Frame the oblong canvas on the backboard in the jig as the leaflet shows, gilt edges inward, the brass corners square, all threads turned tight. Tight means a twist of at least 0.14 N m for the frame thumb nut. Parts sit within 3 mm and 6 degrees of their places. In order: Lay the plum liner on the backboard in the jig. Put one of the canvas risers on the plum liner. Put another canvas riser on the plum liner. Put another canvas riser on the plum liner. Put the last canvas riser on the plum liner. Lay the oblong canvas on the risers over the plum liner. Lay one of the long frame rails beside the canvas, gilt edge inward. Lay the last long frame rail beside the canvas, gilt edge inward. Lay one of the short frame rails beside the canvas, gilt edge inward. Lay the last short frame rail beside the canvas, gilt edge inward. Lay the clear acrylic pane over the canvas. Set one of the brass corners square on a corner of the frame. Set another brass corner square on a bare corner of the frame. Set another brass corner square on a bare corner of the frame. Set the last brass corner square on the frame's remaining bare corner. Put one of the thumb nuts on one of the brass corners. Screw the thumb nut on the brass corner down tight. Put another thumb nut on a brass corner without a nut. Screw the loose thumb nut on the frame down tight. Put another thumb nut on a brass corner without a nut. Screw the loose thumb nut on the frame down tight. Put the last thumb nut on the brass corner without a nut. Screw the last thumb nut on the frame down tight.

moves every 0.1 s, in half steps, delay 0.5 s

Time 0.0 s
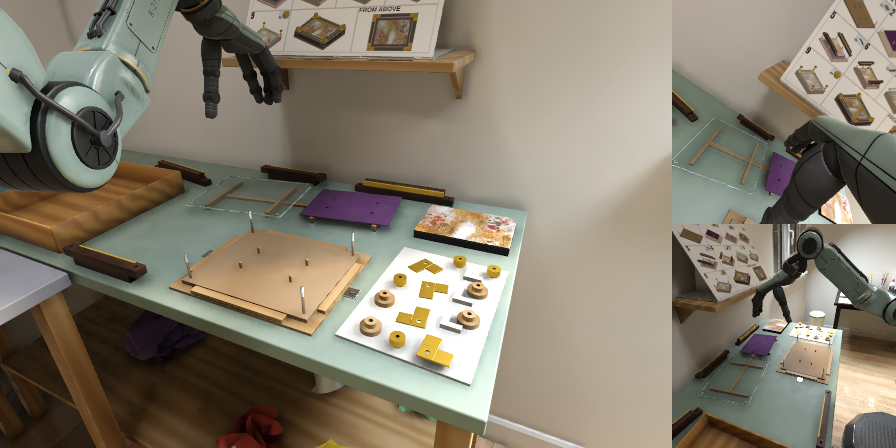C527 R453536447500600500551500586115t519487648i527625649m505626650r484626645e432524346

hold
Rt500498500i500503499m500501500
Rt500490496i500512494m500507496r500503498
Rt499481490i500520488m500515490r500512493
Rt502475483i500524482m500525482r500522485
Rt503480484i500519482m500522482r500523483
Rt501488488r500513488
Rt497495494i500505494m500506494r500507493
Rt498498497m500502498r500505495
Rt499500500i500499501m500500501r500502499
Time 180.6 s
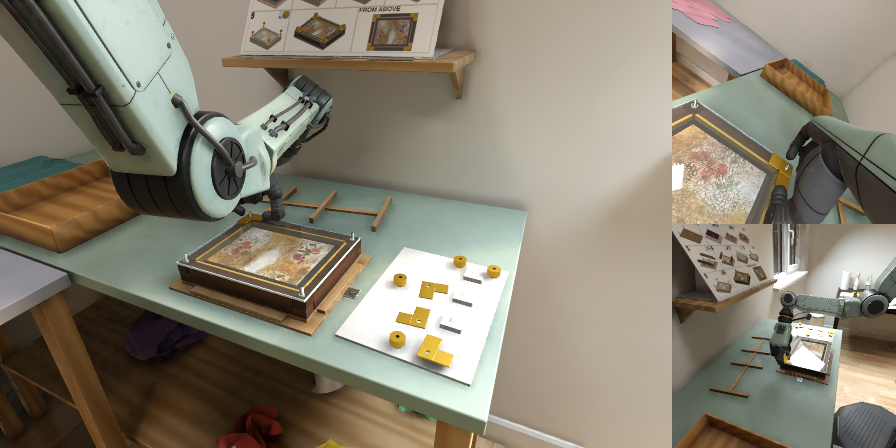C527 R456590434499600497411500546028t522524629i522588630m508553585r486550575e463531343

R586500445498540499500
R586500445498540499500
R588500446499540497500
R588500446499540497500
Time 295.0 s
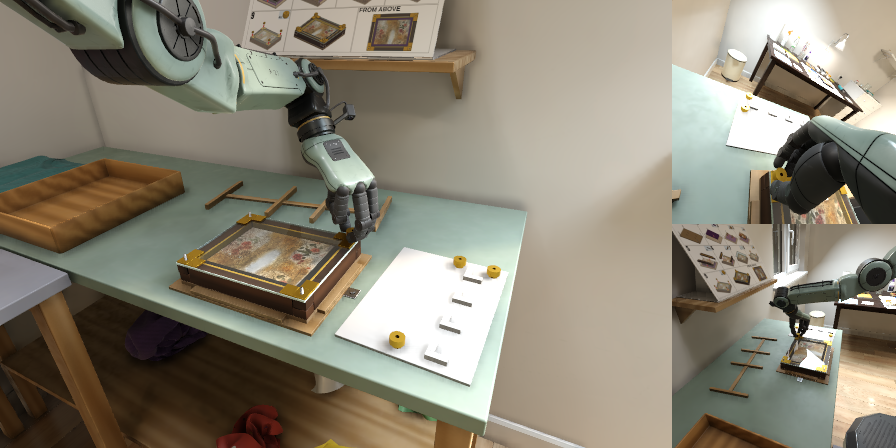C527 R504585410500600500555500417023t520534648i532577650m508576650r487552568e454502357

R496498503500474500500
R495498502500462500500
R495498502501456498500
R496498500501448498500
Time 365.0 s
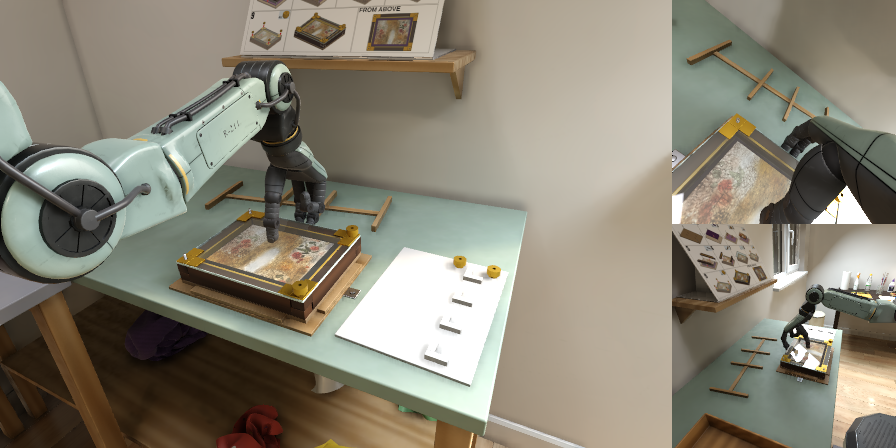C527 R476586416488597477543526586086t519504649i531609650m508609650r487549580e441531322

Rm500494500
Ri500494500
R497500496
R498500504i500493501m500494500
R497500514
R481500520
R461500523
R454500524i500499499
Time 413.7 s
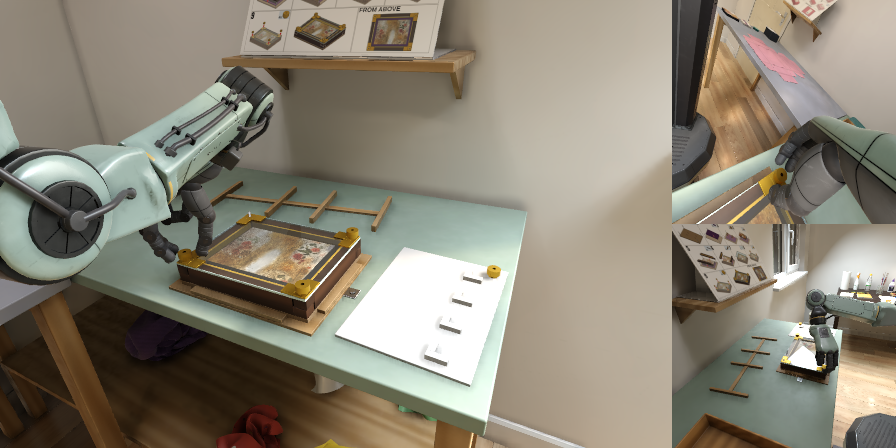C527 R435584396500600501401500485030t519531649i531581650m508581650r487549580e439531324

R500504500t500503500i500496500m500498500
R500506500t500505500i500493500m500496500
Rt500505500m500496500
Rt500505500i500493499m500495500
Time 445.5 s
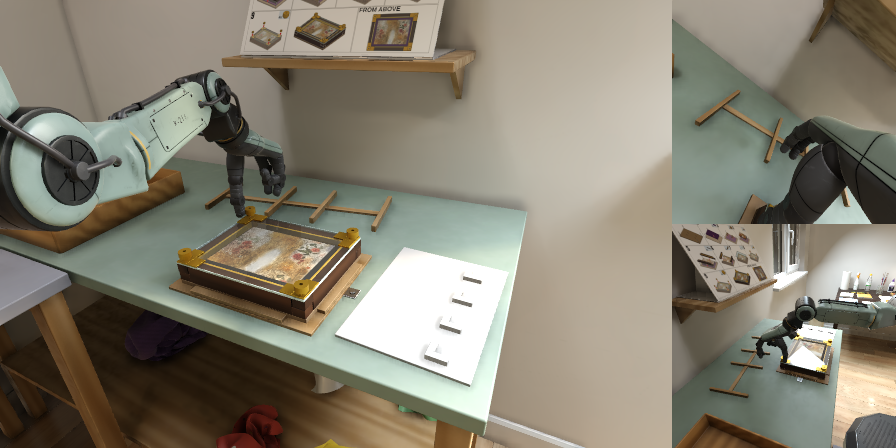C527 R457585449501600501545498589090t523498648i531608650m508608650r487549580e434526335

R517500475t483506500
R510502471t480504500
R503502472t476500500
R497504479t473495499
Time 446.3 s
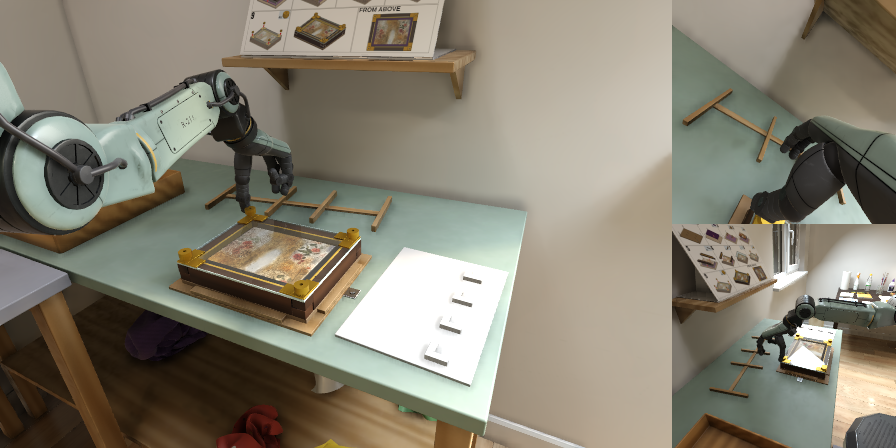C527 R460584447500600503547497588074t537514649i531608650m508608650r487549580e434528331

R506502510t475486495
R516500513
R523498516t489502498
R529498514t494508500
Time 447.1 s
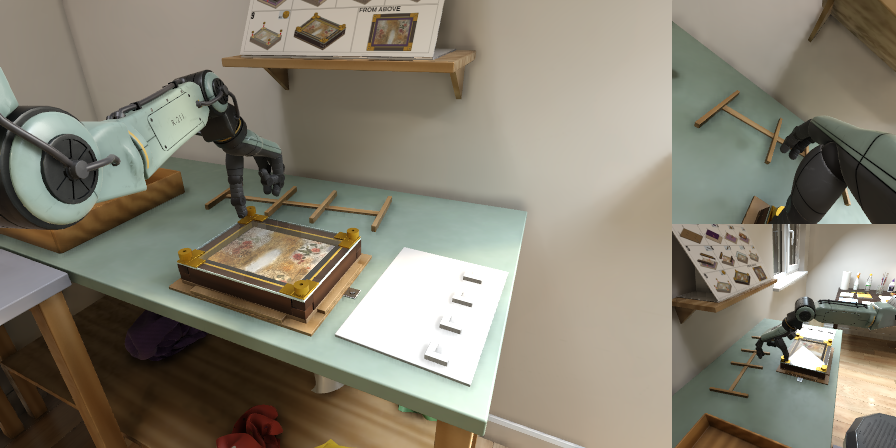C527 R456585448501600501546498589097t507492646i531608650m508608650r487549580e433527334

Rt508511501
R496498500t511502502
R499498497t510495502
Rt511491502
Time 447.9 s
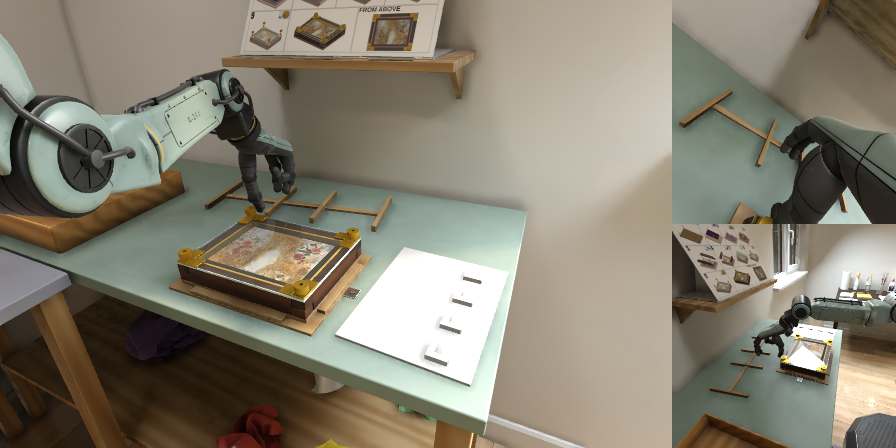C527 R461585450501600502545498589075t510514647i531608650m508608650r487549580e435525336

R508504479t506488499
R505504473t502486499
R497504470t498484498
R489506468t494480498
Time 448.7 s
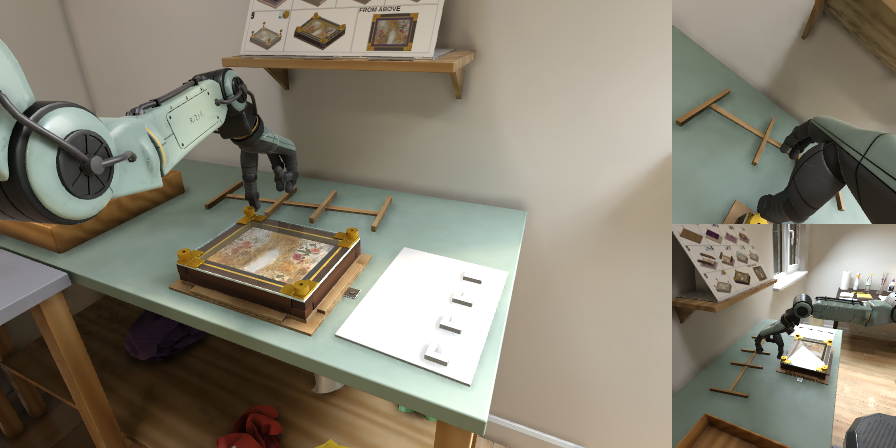C527 R463584449501600503545497589073t529515649i531608650m508608650r487549580e435527333

R476512495t496453494
R481512497t499453493
R487514498t503458494
R497514496t505464494
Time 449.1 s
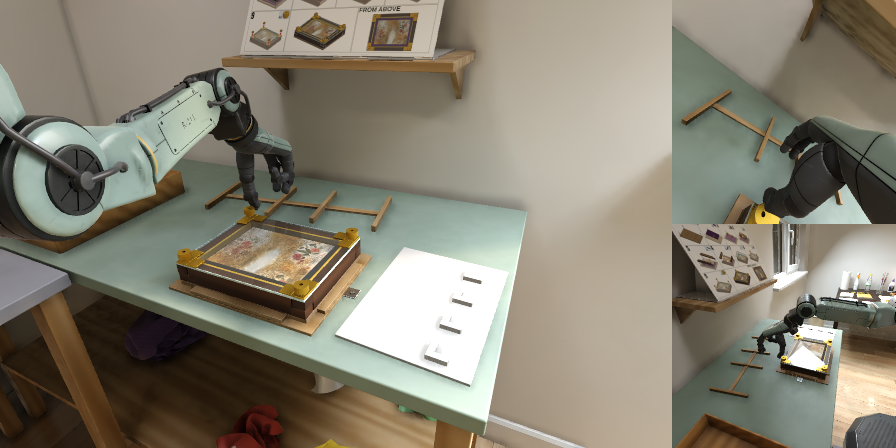C527 R460583447501600503545496589063t522526648i531608650m508608650r487549580e434528331

R507514495t506468494
R516514490t502475495
R522502491t498493497
R525500486t496502499
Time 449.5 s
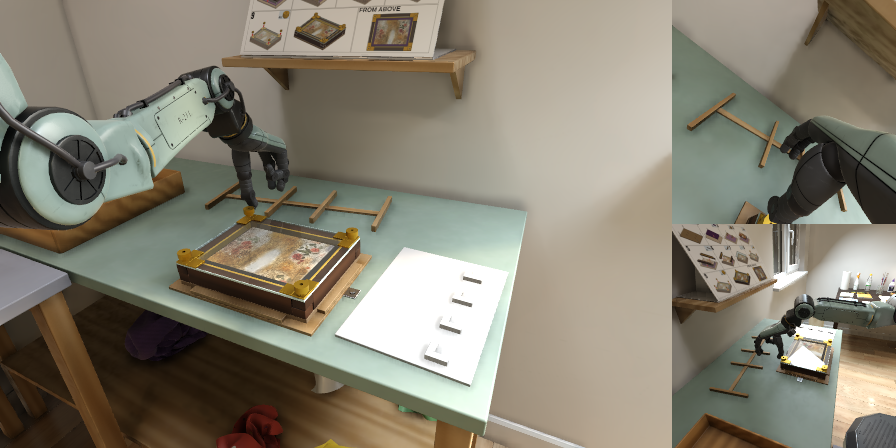C527 R458583451502600503544497590074t515515649i531608650m508608650r487549580e434526335

R522500482t492503500
R517498479t488505501
R510498476t488506501
R499500479t487507501
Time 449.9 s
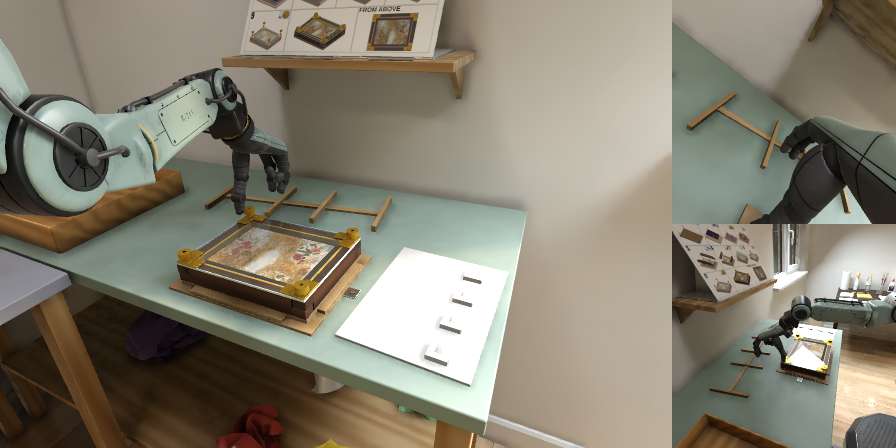C527 R459584451501600502545498589103t527485645i531608650m508608650r487549580e435525336

R487502487t492509501
R479502494t500514503
R477500502t504513503
R480498508
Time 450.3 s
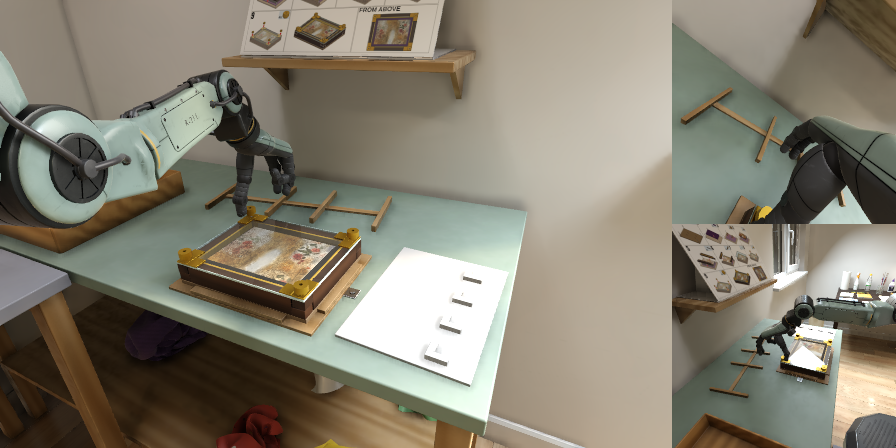C527 R461585447501600502546498589104t528485644i531608650m508608650r487549580e435527333

R486498515t503505502
R494500521t503505501
R501500525t503506501
R511500523t502508501
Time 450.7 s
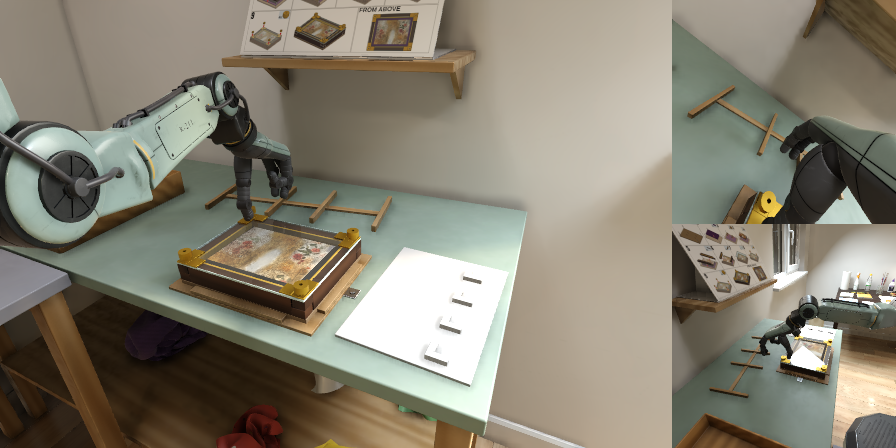C527 R459585444501600502545498589090t516499647i531608650m508608650r487549580e434529329

R518498518t500509501
R524498510t498509501
R527498500t495508501
R525500490t492505500
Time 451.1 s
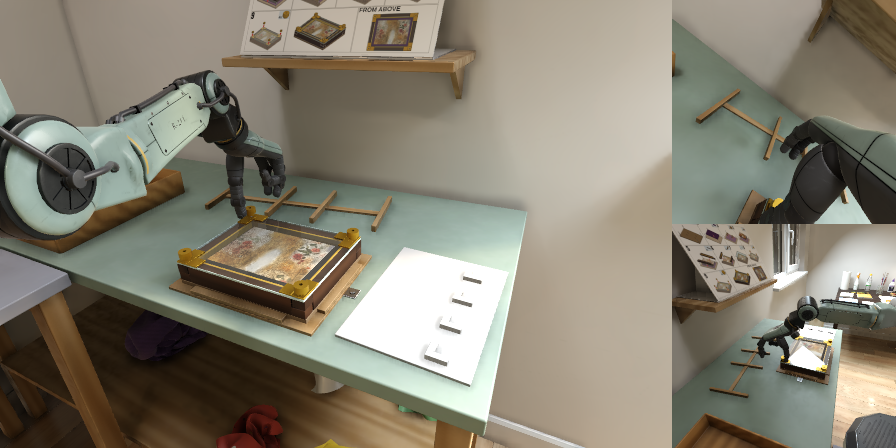C527 R456585447501600501545498589089t520500648i531608650m508608650r487549580e433527333

R522502482t489502500
R515502474t488496499
R504504470t489491499
R491504473t493488499
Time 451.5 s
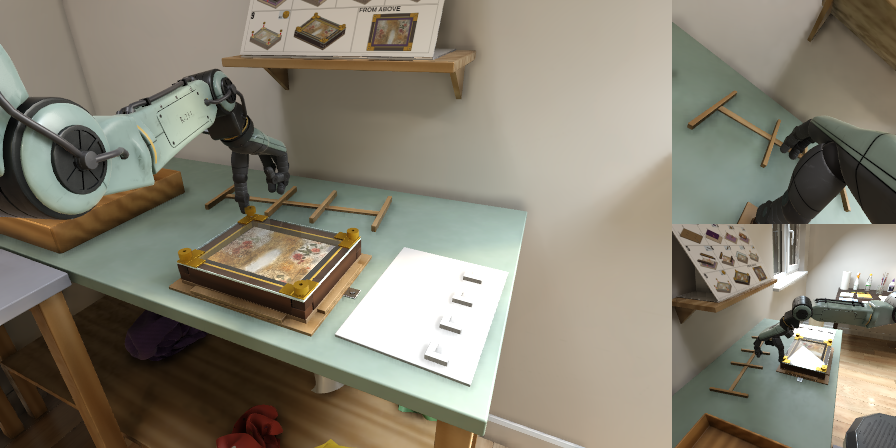C527 R459585451501600502545498589082t527506649i531608650m508608650r487549580e435525336

R483504480t498486499
R478502491t503489499
R475500501t505493499
R479500510t507496500
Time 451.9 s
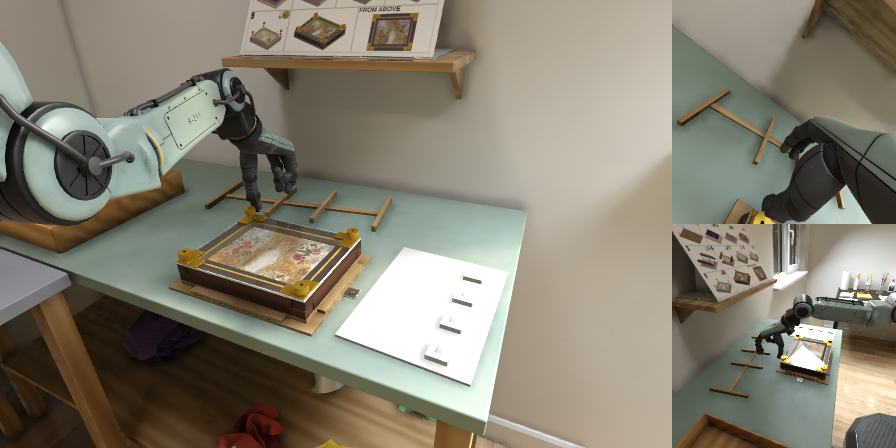C527 R463584448501600502545498589072t520517649i531608650m508608650r487549580e436526333

R487500516t506500500
R494498521t506502501
R500500522t503504501
R510500521t502506501
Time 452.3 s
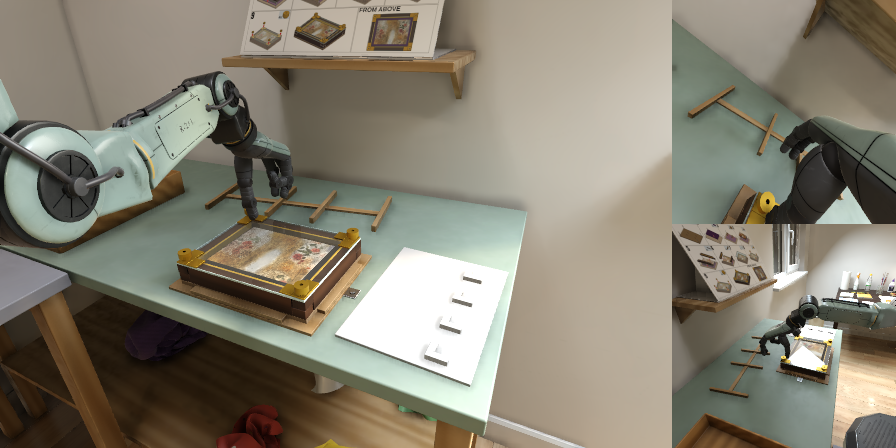C527 R460585444501600502545498589086t512503648i531608650m508608650r487549580e434529329

R518500518t501508501
R522500509t499510501
R525498499t496510501
R526500488t493508500
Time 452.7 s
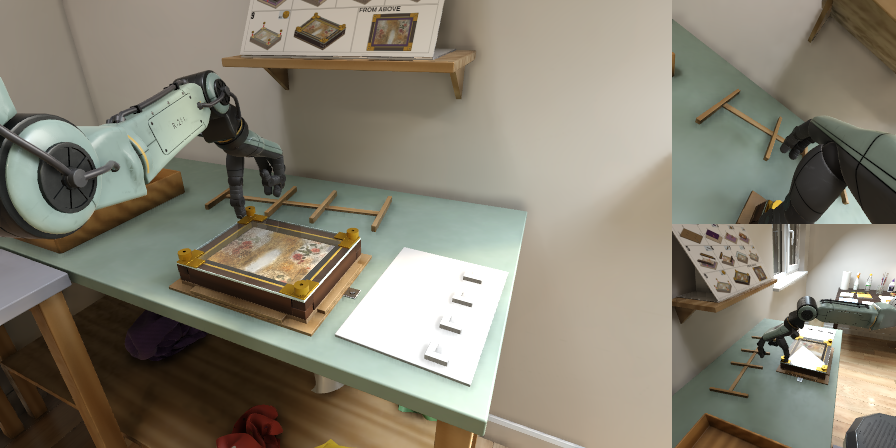C527 R456585447501600502545498589092t520497648i531608650m508608650r487549580e433527333

R524500483t489507500
R521502477t487506500
R516502472t485503500
R508502470t480500500
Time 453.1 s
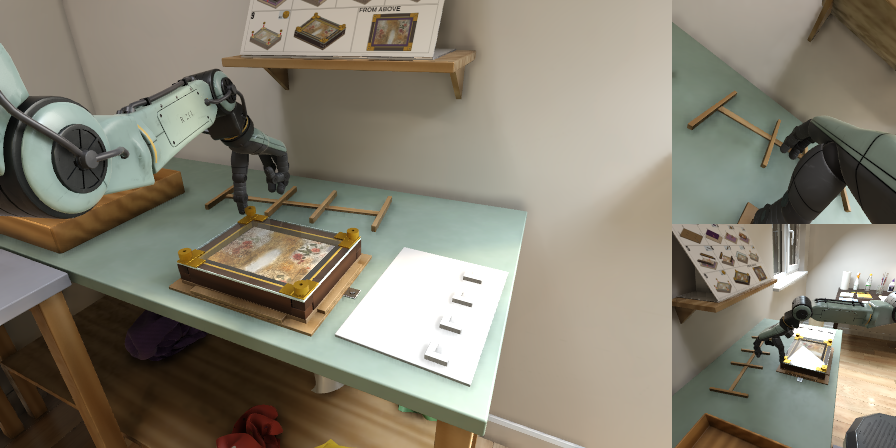C527 R459585451501600502545498589087t527502649i531608650m508608650r487549580e435525336

R500504473t477495499
R495504479t474492499
R490506484t472487498
R491504496t471488497
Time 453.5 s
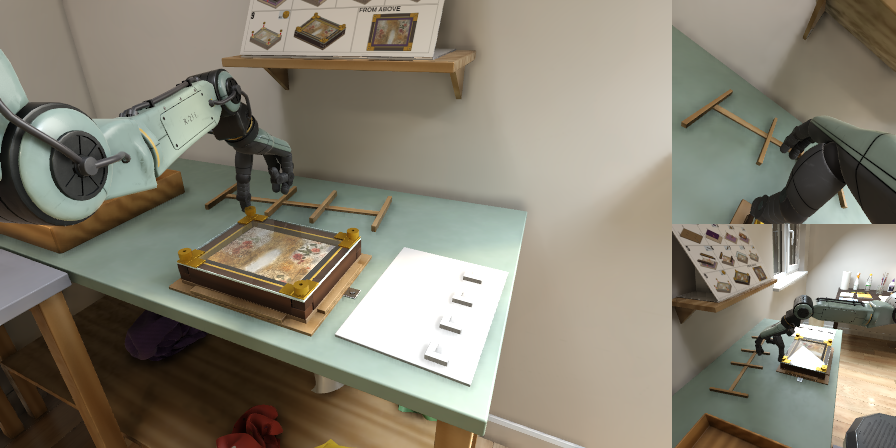C527 R460584448500600503546498589078t536510649i531608650m508608650r487549580e435527332

R492504507t471492496
R497502519
R504500522t492503499
R512498521t498506500
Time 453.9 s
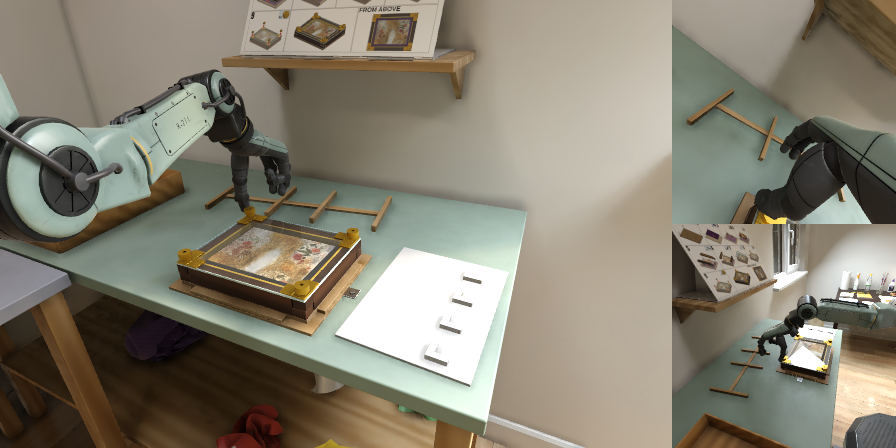C527 R458584446501600503547497588077t530512649i531608650m508608650r487549580e433529330

R518498522t503510501
R522498518t508513502
R521500511t514513503
R517502497t516509503
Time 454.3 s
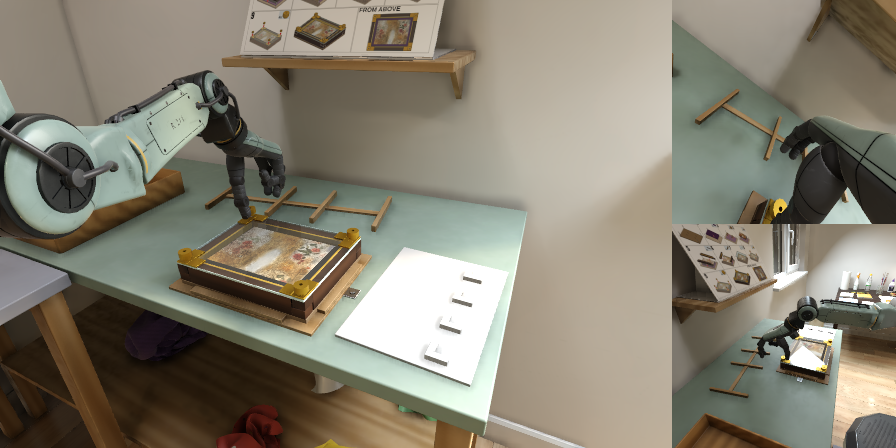C527 R456585447501600501545498589092t500497645i531608650m508608650r487549580e433527333

R514500485t515506502
R507498477t515502502
R503500477t515498502
R498502486t513494501
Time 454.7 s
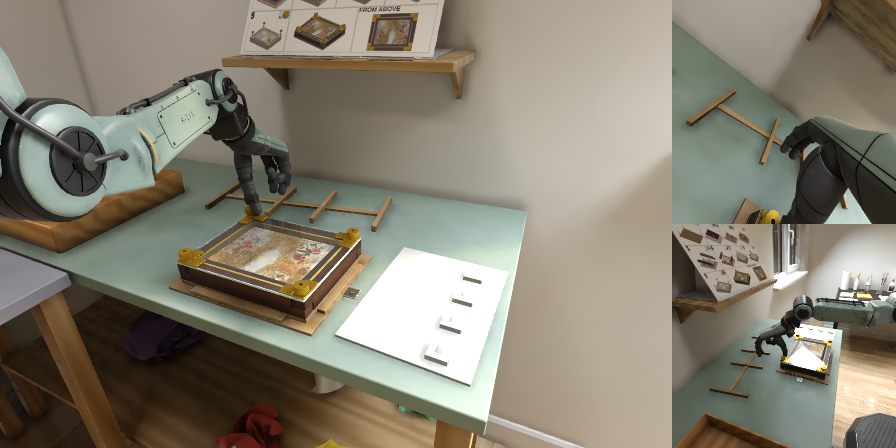C527 R460584449501600501545498590087t497502645i531608650m508608650r487549580e435525335

Rt510490501
R495504497t509486500
Rt508484500
Rt508483499
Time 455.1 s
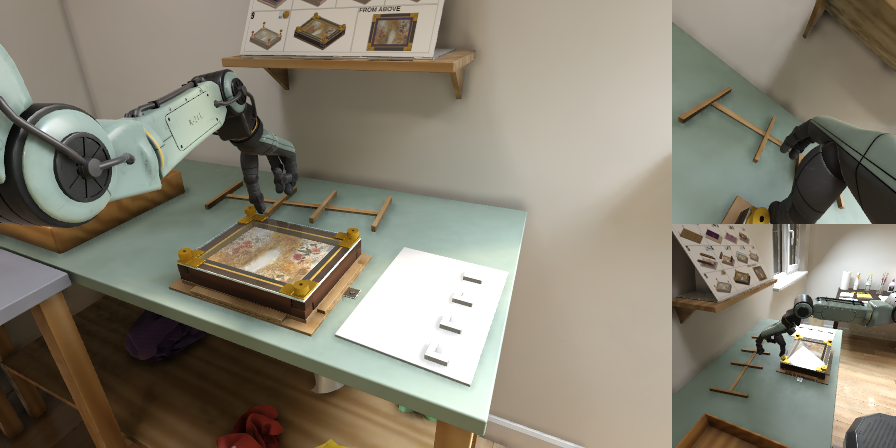C527 R463584448501600502544498590075t514514648i531608650m508608650r487549580e436527333

Rt508481499
Rt508482499
Rt508488499
hold
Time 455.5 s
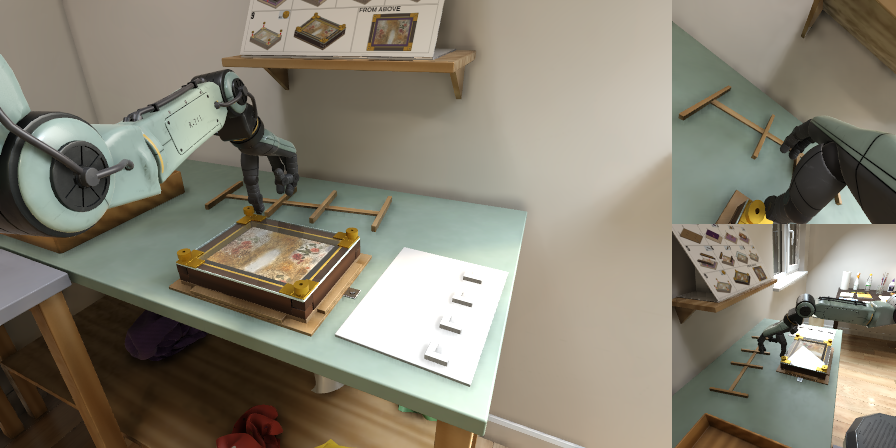C527 R463584446501600502544498590073t520515649i531608650m508608650r487549580e436527332

Rt506500500
Rt506504500
Rt505506501
R492498498t505507501
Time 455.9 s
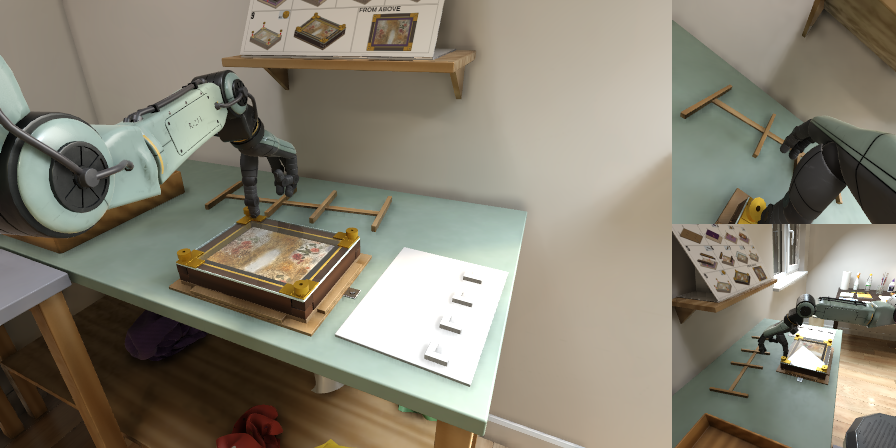C527 R463585445501600501544498590091t521497648i531608650m508608650r487549580e435528331

R486498493t504508501
R480498495t504509501
R476498499t504509500
R476498508
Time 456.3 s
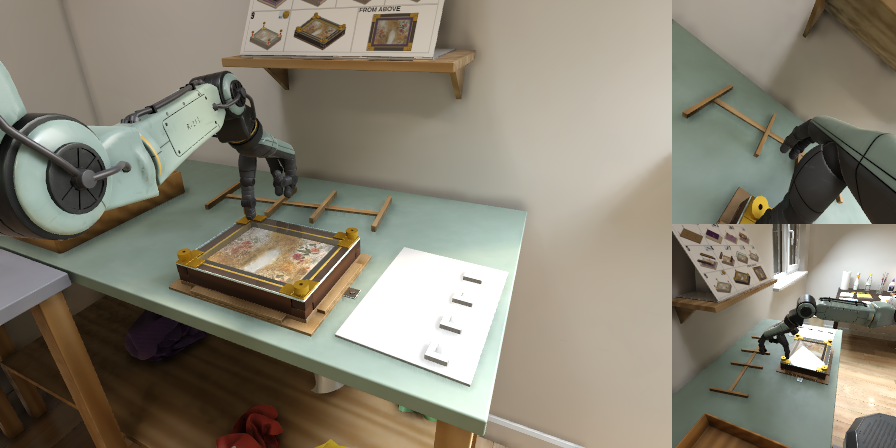C527 R463585445501600501544498590094t521494648i531608650m508608650r487549580e435528331

R480498517t504508501
R490498524t503508501
R498498526t501508501
R507500521t499508500
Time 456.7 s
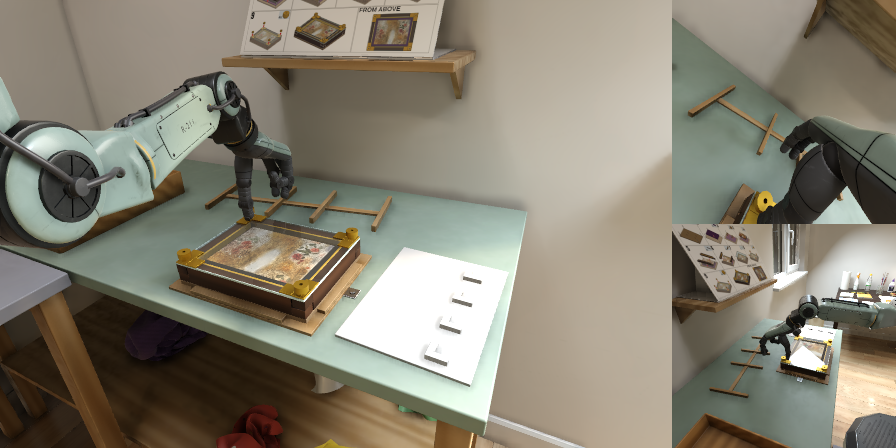C527 R460585444501600502544498590089t521500648i531608650m508608650r487549580e434529329

R515498519t497507500
R521500511t495504500
R523500503t494501500
R524500492t493499500
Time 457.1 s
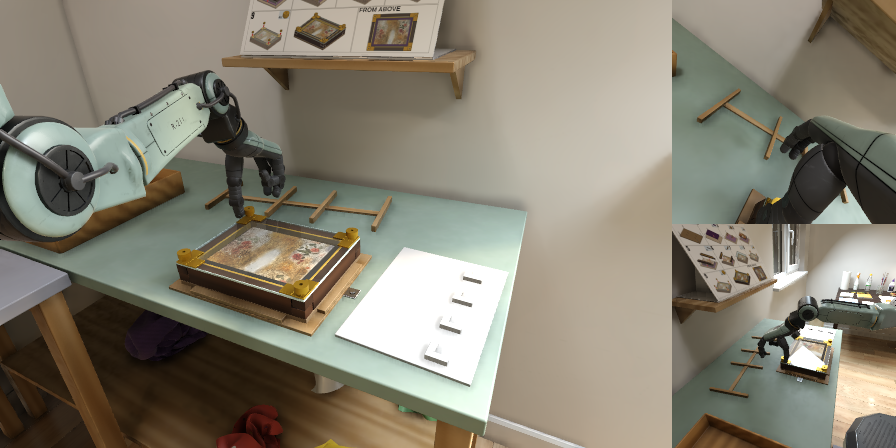C527 R456585447501600502544498590085t525503649i531608650m508608650r487549580e433527333

R521502484t492496500
R513502478t492493500
R505502473t493491499
R494502472t497489499
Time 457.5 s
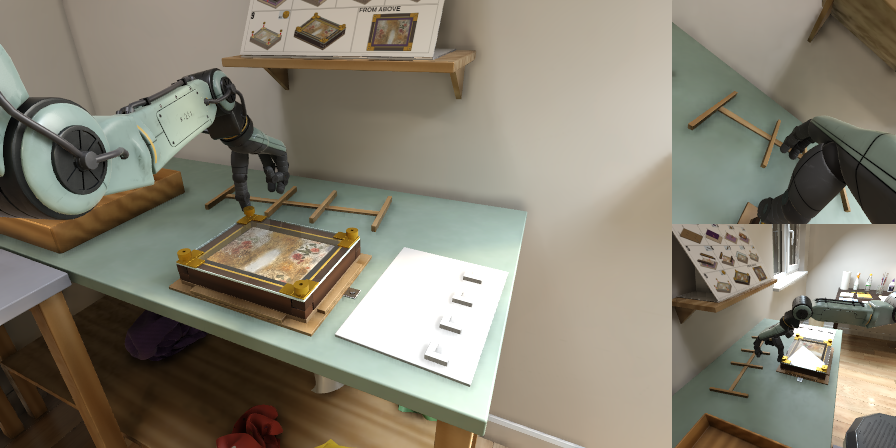C527 R458584451501600502545498589079t525510649i531608650m508608650r487549580e434525336

R485504477t500488499
R479502489t503490500
R477502497t504495500
R479500507t505498500
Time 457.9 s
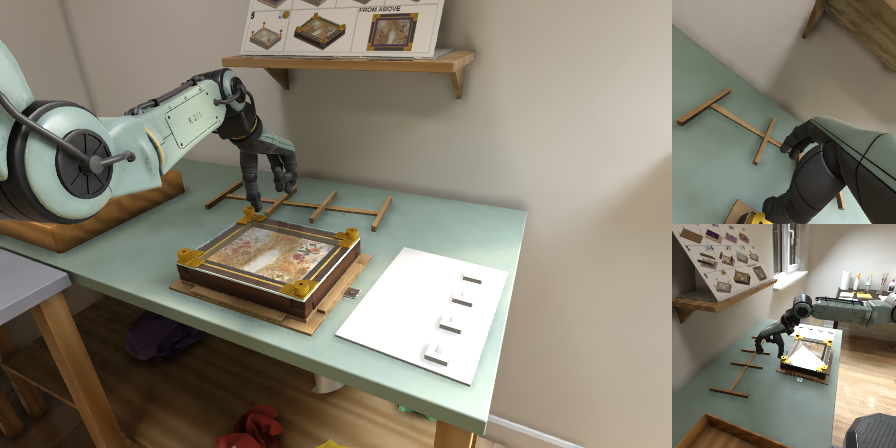C527 R463584448501600502545498589076t517513649i531608650m508608650r487549580e436527332

R484500514t504501500
R490498520t505504501
R498498521t503505501
R507500521t502507501
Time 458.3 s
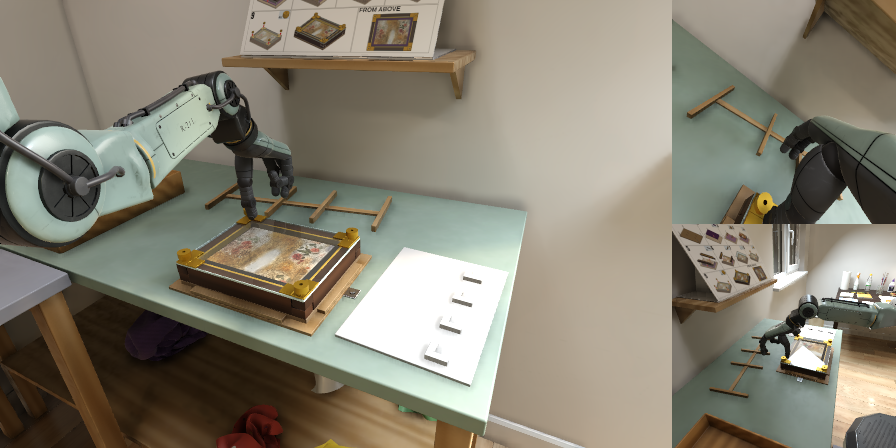C527 R459584444501600502545498589089t515500648i531608650m508608650r487549580e434529329

R514500521t501509501
R521500513t499511501
R527498505t496511501
R528500494t493509500
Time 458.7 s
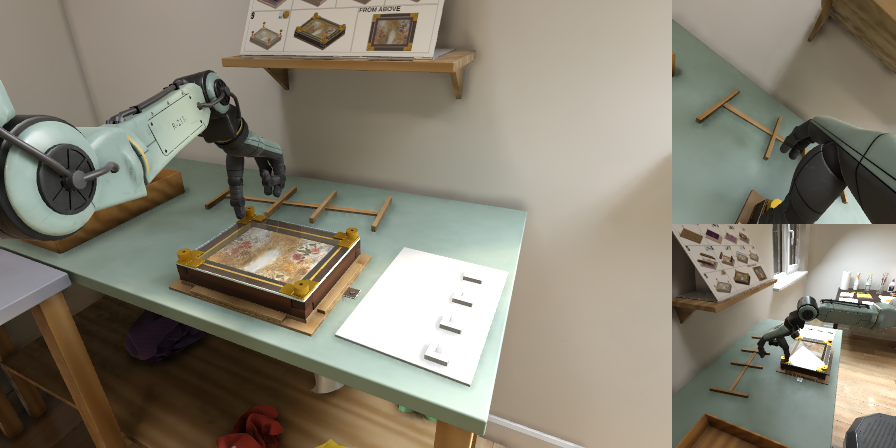C527 R456584447501600502545498589092t520497648i531608650m508608650r487549580e433527333

R524500483t490506500
R522502475t487503499
R513504471t486496499
R498504472t490491499
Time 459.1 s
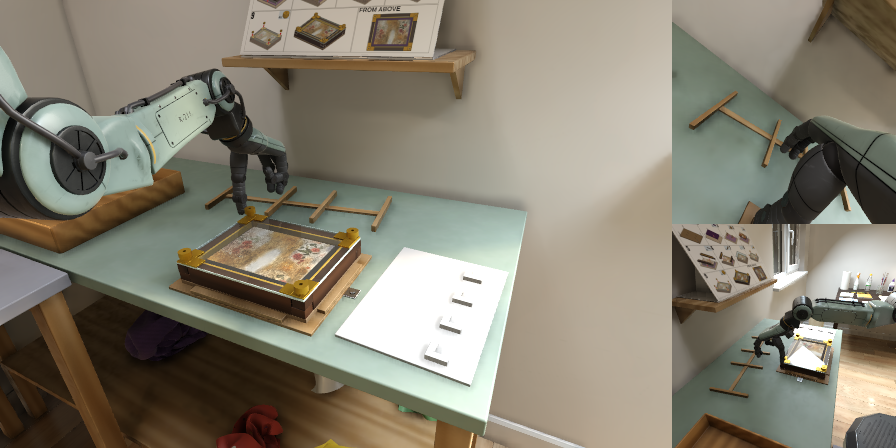C527 R458584451501600502545498589086t527503649i531608650m508608650r487549580e435525336

R484504479t495488499
R477502488t499488500
R476504495t503490500
R478502504t506493500
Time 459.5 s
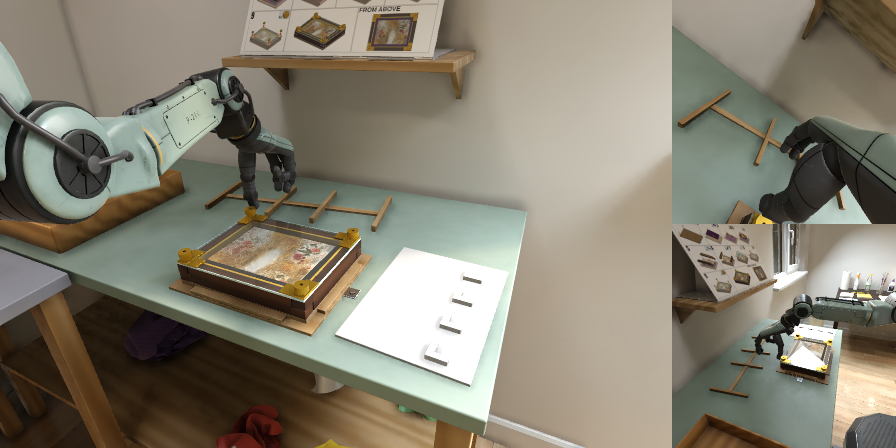C527 R463584448501600502546498589072t521517649i531608650m508608650r487549580e436527332

R480500512t509497501
R488498519t509501501
R497500523t507504501
R506500523t506507501
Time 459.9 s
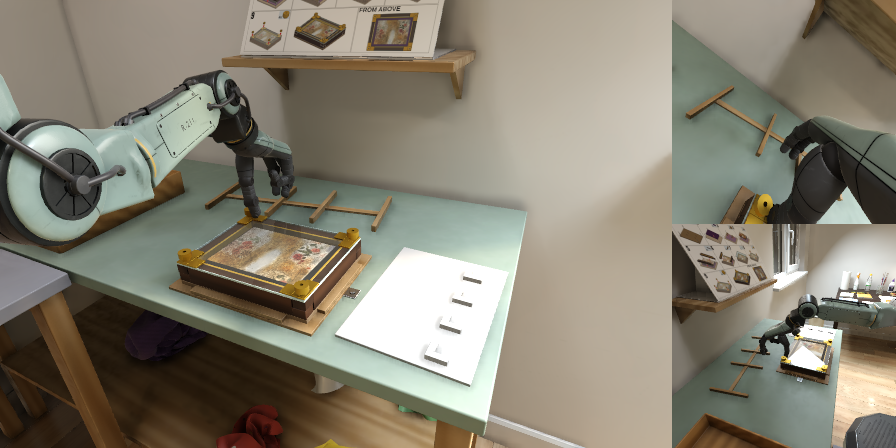C527 R460584444501600502545498589084t510505648i531608650m508608650r487549580e434529329

R514498521t503508501
R521500511t500509501
R525500504t497509501
R526500493t494508500
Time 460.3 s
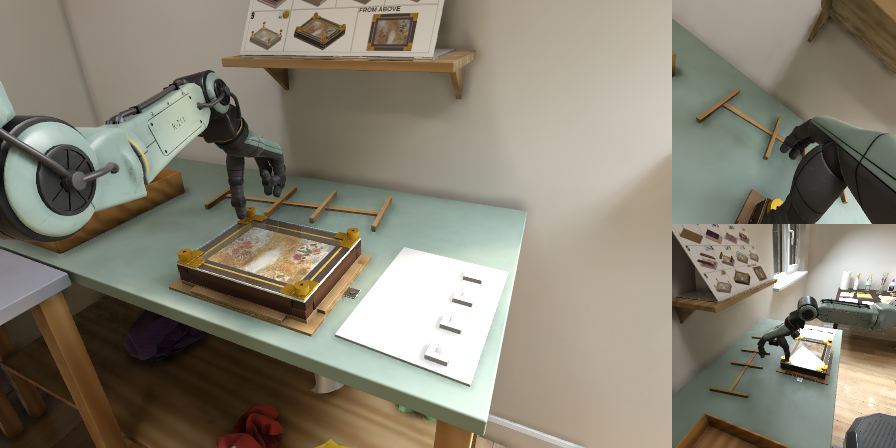C527 R456584447501600502545498590092t518497648i531608650m508608650r487549580e433527333

R524500483t491506500
R521502477t488502500
R512502472t487496499
R497504470t489491499
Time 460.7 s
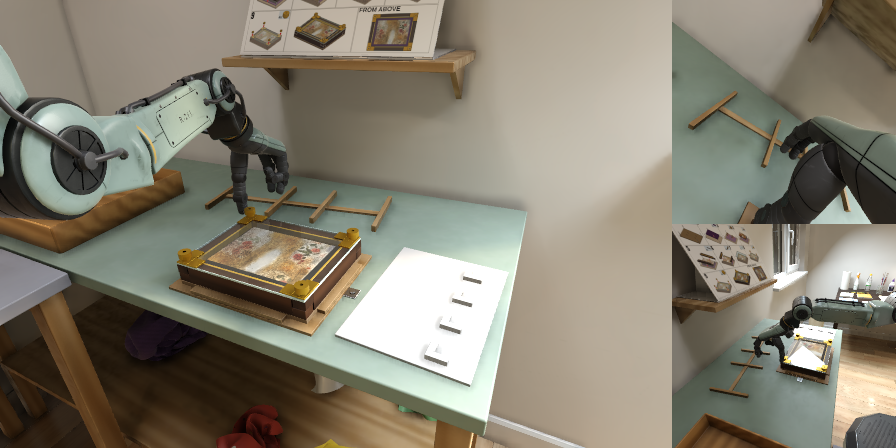C527 R459584451501600502545498589086t527502649i531608650m508608650r487549580e435525336

R484506474t493487499
R478504487t498487499
R475502496t502489500
R477502506t506492500
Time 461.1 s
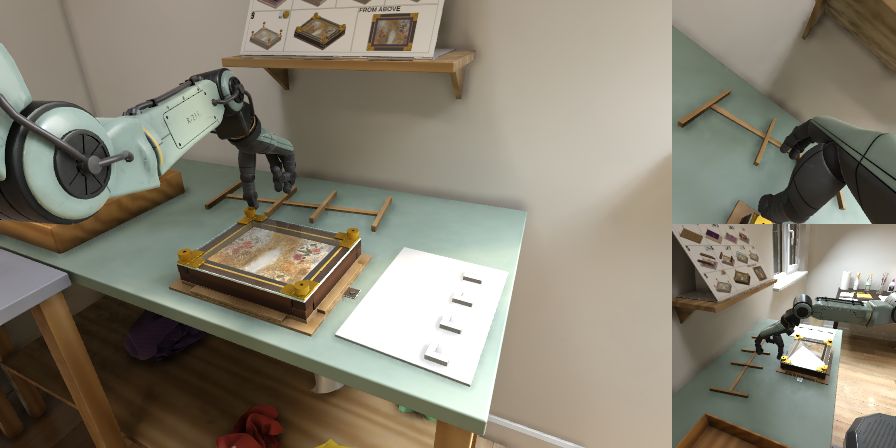C527 R462584449501600502545497589073t525515649i531608650m508608650r487549580e436526334

R480500512t508496501
R488500519t509500501
R495500522t509504501
R504500522t507507501
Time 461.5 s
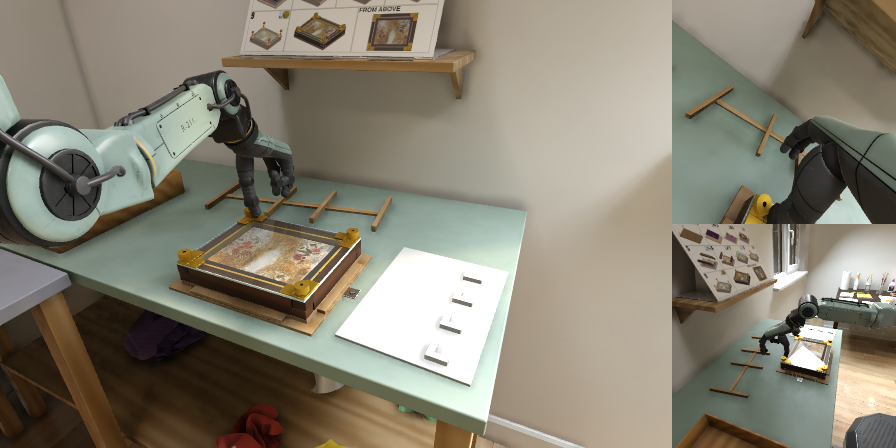C527 R460584444501600502545498589084t510505648i531608650m508608650r487549580e434529329

R514498521t504509501
R521500511t501509501
R525500504t498509501
R525500495t495508500
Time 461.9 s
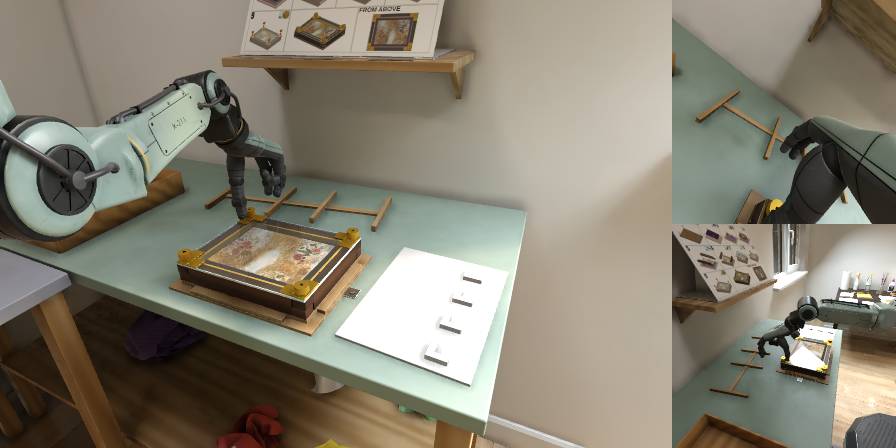C527 R456585446501600502544498590093t516496648i531608650m508608650r487549580e433528331

R523500485t491506500
R521502477t489503500
R513502471t486496500
R499504470t488491499
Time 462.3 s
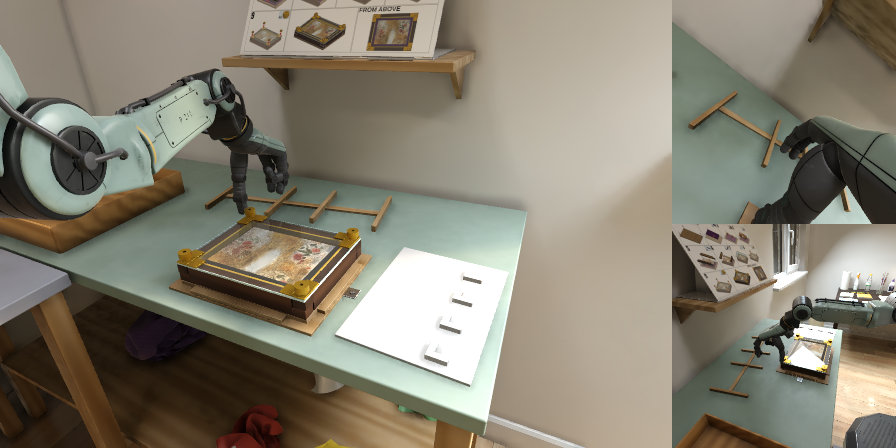C527 R458585450501600502545498589088t526501649i531608650m508608650r487549580e434525335

R486506475t491487499
R477502484t497485499
R474504494t502486499
R477502506t505491500
